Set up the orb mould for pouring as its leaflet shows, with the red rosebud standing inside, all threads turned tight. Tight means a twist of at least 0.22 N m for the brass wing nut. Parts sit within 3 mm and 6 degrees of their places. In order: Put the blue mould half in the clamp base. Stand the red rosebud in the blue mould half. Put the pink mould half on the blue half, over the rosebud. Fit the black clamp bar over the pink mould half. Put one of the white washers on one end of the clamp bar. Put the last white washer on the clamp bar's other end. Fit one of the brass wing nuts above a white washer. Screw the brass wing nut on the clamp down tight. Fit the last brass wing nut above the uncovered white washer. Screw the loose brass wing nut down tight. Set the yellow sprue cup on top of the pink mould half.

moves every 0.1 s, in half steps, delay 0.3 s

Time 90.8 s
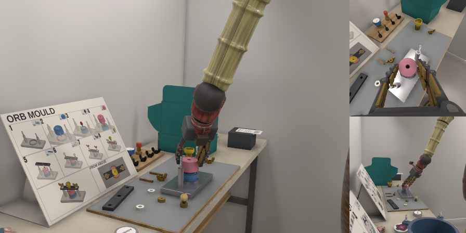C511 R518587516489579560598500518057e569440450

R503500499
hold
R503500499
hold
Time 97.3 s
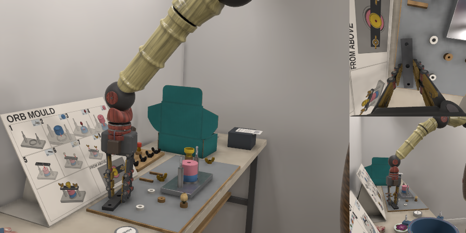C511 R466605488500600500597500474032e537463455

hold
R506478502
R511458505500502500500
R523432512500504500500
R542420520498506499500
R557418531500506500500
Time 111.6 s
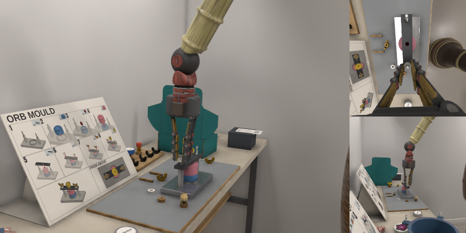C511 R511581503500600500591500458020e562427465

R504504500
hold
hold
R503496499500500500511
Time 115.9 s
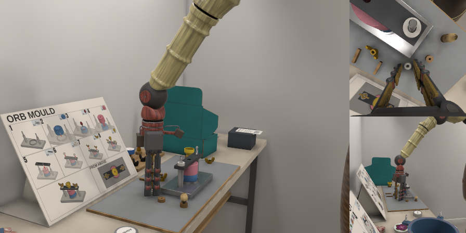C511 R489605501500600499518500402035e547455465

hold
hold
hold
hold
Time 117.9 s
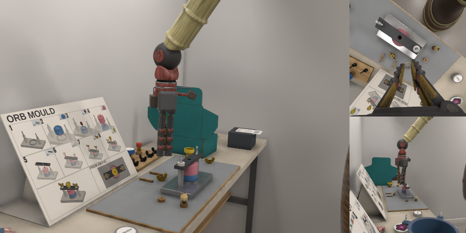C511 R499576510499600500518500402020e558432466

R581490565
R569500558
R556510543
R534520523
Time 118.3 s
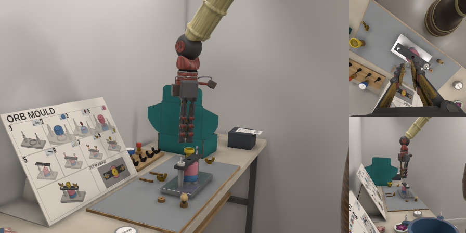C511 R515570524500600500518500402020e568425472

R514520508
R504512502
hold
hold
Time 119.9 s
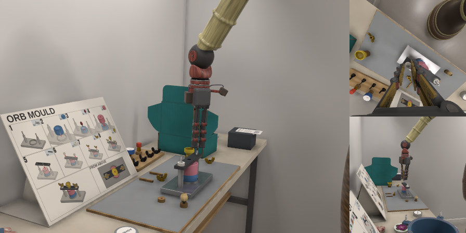C511 R524577533500600500518500402020e572430480

R503508499
R503508499
R503508499
R503506499
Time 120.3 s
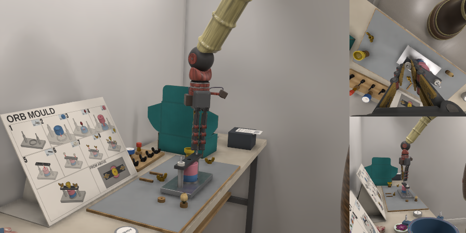C511 R524579533500600500518500402020e572431480

R503506499
R503506499
R504506500
hold
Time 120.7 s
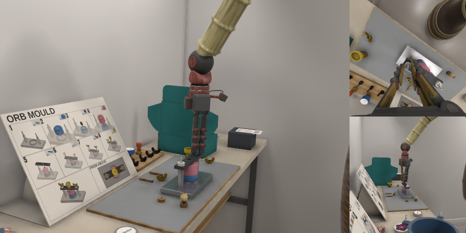C511 R524582533500600500518500402020e571433481

R503498499
hold
hold
R503496499500500500511
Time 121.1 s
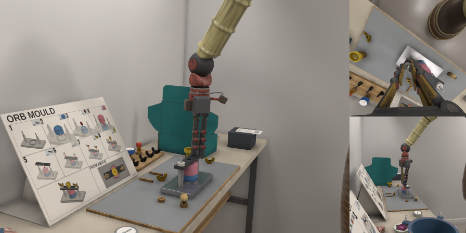C511 R524583533500600500518500402020e571434481

hold
hold
hold
hold
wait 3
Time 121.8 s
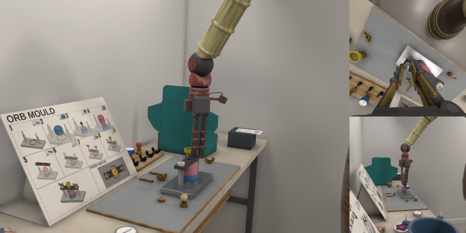C511 R524583533500600500518500402025e571434481

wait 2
R504478500
R504458502
R504434506502496501500
R509426510502494501500
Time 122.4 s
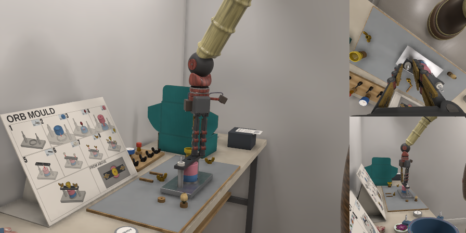C511 R524582532500600500518500402031e571433481

R515434526502494501500
R521458544502494501494
R527492564503490499500
R532518579504488500500
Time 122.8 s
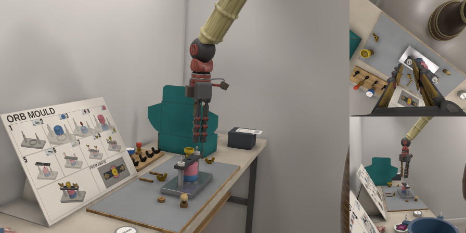C511 R525570534500600501521502402031e574426479

R535538582504488502500
R535546580506488502500
R535554576507488503500
R534556573507486503500
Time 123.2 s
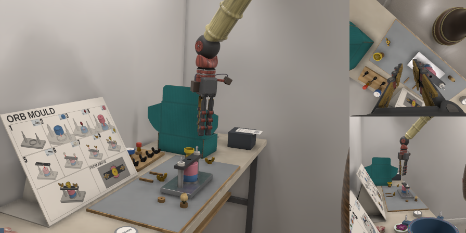C511 R530570549499600503528503404031e578428484

R531560570507488503500
R528562566507490503500
R525560554506492502500
R519550543506492501500
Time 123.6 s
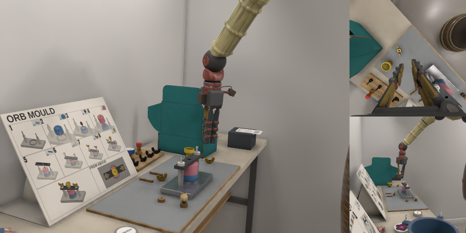C511 R537582565497600506537506407025e581440494

R510536524
R506524507
R503510499
hold
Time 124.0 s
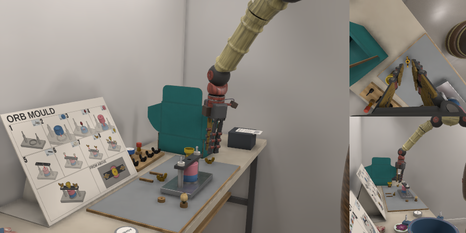C511 R541595576496600509542509410025e583454501

hold
hold
R499510497
R497522497499498502500
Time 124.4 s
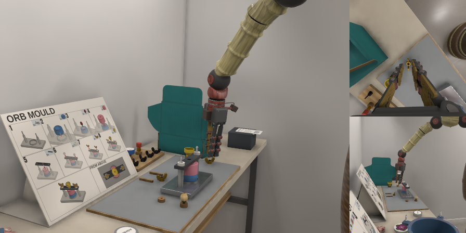C511 R542597577496599510542510410025e583457502

R497528497
R500524500
R501518498
R503512497
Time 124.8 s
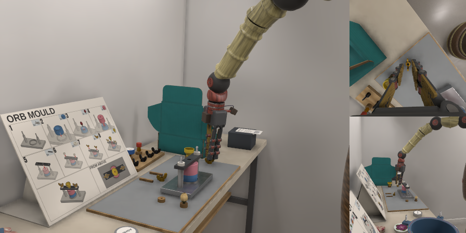C511 R541601576495599509543510410025e583459502

hold
R503498499
R501496498502500501483
hold
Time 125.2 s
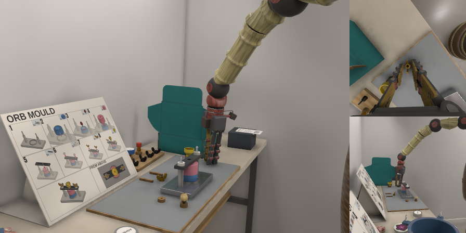C511 R541605576495599509543510410025e583463503

R503496499500500500500
R503496499
hold
hold
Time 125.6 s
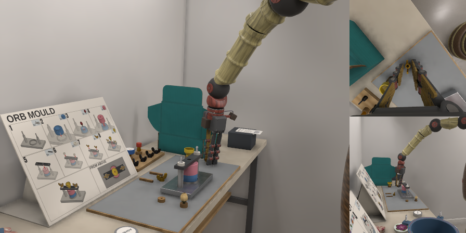C511 R541605576495599510543511410025e582463503

hold
hold
hold
hold
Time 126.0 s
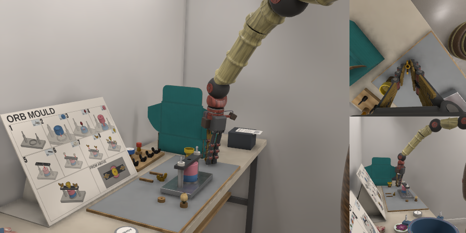C511 R541605576495599509543511410016e583463503

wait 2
R499482491
R495464481
R486444461498500499500
R481436442494500498500
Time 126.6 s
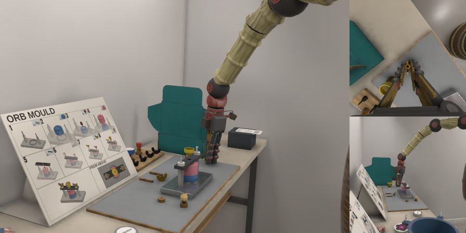C511 R541605576495599509543511410015e582463503

R475430431494498498500
R473430426494498498500
R472432423493498497500
R472434423492498494500
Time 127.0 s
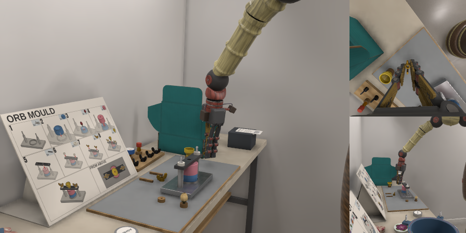C511 R537594567496600508543509410015e580448497

R470436422493498497500
R471440420493498497500
R475448422
R476458429494498498500
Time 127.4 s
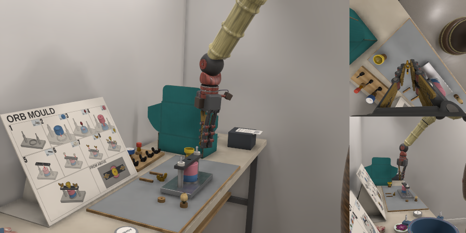C511 R532582554498600505544506411015e578438490

R480480444
R489498460496500498500
R496514479
R499518491
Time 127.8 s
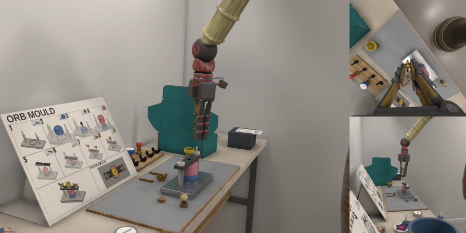C511 R525571536499600502546502411015e575426479

R503512499
R503500499
hold
hold
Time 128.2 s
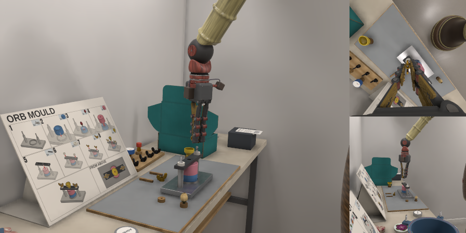C511 R524574532500600500546500411015e573428479

Re492508514
R504500500
R508506501
R507508499
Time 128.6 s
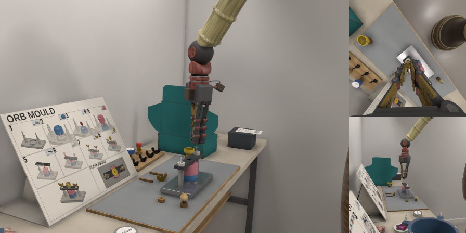C511 R524574532500600500546500411015e573428479

R504506500
R503506499
R503508499
R503508499
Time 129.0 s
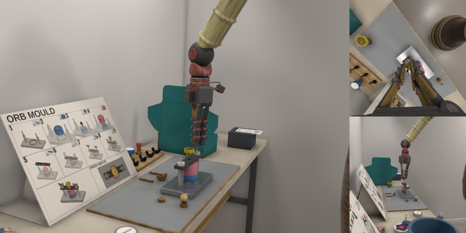C511 R524576532500600500546500411015e572429479

R503508499
R503508499497500501500
R503508499
R503504499500500500500
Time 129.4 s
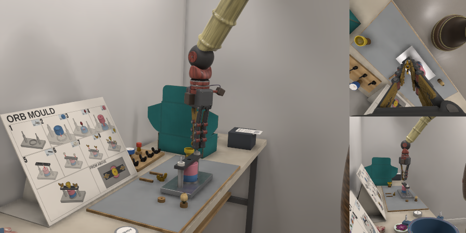C511 R524578532500600500546500411015e572430480

R503496499500500500500
hold
hold
hold
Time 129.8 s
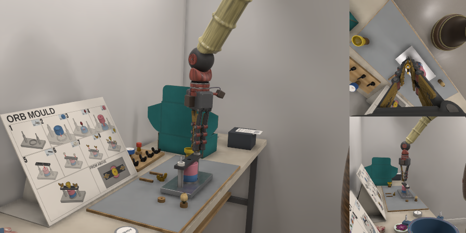C511 R524580533500600500545500411015e572431481

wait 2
R503496497502528501500
R503496497502558501510
R503496497500586500506
R503496497497604501500
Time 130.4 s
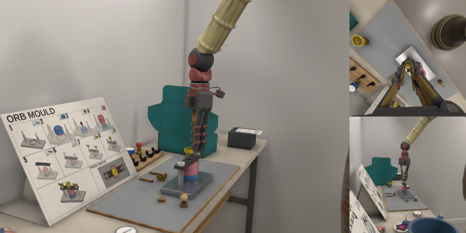C511 R524580533500600499546499411015e572431481

R503496497499614502500
R503496497499616502500
R503498499499614502500
R502498501499614502500
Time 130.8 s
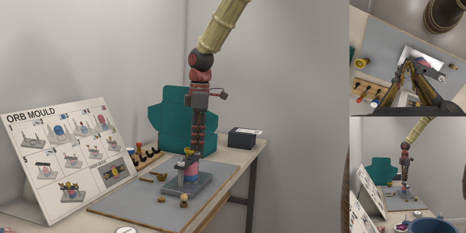C511 R524580533500600500491500400016e572431481

R502498501498614499500
R503498499498614499500
R504498500499614502500
R505498498501614503500
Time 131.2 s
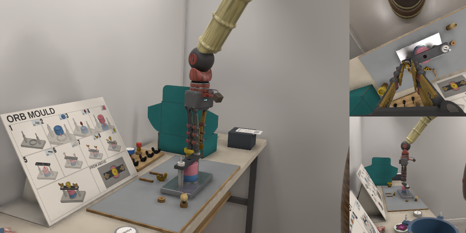C511 R524579532500600500414500449022e572431481

R503498497500616500500
R503498497498616499500
R503498497499614502500
R503496497499614502500
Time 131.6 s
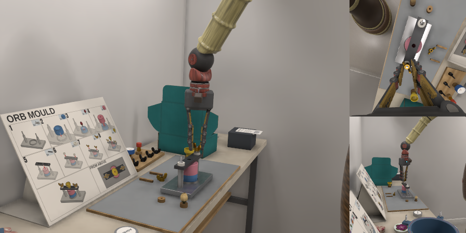C511 R524580533500600500404500529022e572431480

R503496497500614500500
R503496497500614500500
R503496497500614500500
R503496497499612502500
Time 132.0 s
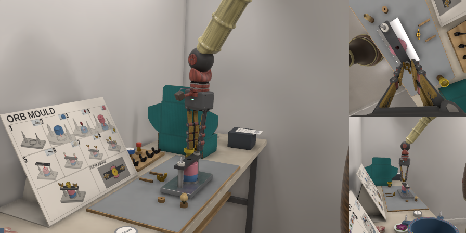C511 R524580533500600500457500590022e572432481

R501496498499596502500
R501496498500574500500
R501496498500542500500
R503496499500516500500
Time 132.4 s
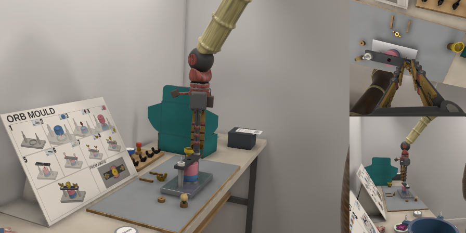C511 R524580533500600500527500596022e572432480

hold
hold
R503496499502472501529
R503496499502442501500
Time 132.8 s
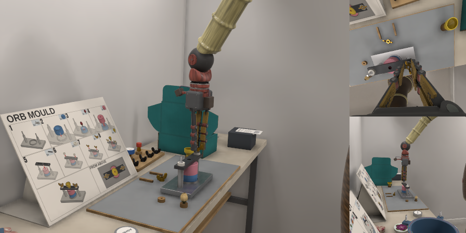C511 R524580532500600500559500581022e572432480

R503496499500414500500
R502496501500398500500
R502496501500388500500
R503496499500386500500
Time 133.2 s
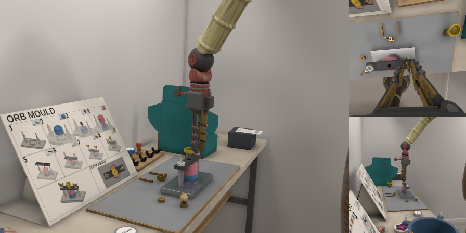C511 R524580532500600500542500591021e572431480

R503496499500386500500
R504496500500388500500
R504496500500388500500
R503496499500386500500
